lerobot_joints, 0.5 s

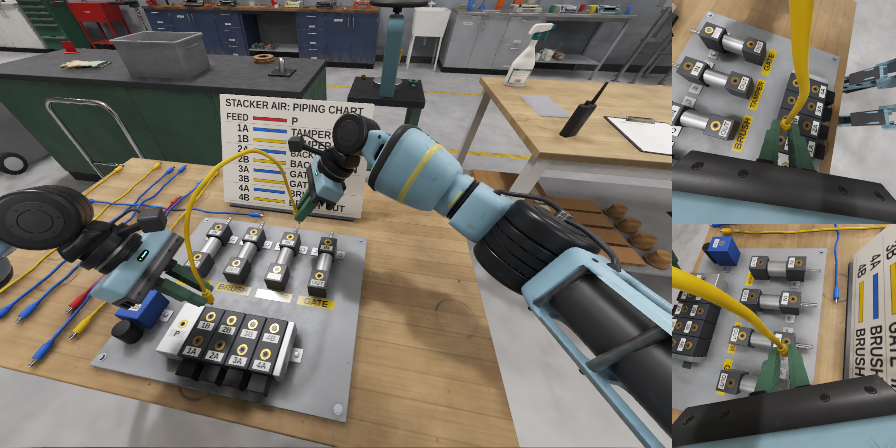R joints 103 4 -67 57 94 -78 -53, 596 80 117, -10 57 -82, 98 18 0, 12. L joints 99 73 -75 124 110 -67 -50, 397 226 119, -5 -57 -82, -100 9 0, 12. Torso joints 395. Base. Head 0 46. Camera 199 0 492, 69 0 -72, 0 -100 0
{"right_j1.pos": 103.5, "right_j2.pos": 3.7, "right_j3.pos": -67.2, "right_j4.pos": 56.5, "right_j5.pos": 93.8, "right_j6.pos": -77.8, "right_j7.pos": -52.9, "right_grip.pos": 11, "left_j1.pos": 99.5, "left_j2.pos": 72.7, "left_j3.pos": -74.7, "left_j4.pos": 123.9, "left_j5.pos": 110.1, "left_j6.pos": -67.3, "left_j7.pos": -49.6, "left_grip.pos": 11, "t1.pos": 395.5, "forward.pos": 0.0, "left.pos": 0.0, "turn_left.pos": 0.0, "pan.pos": 0.0, "tilt.pos": 46.0}

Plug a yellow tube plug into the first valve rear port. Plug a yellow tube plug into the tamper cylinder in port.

{"right_j1.pos": 98.8, "right_j2.pos": 4.1, "right_j3.pos": -68.0, "right_j4.pos": 60.6, "right_j5.pos": 92.5, "right_j6.pos": -69.0, "right_j7.pos": -48.1, "right_grip.pos": 0, "left_j1.pos": 93.7, "left_j2.pos": 75.4, "left_j3.pos": -75.3, "left_j4.pos": 119.0, "left_j5.pos": 116.7, "left_j6.pos": -65.7, "left_j7.pos": -66.0, "left_grip.pos": 0, "t1.pos": 396.4, "forward.pos": 0.0, "left.pos": -0.1, "turn_left.pos": 0.0, "pan.pos": 0.0, "tilt.pos": 46.1}
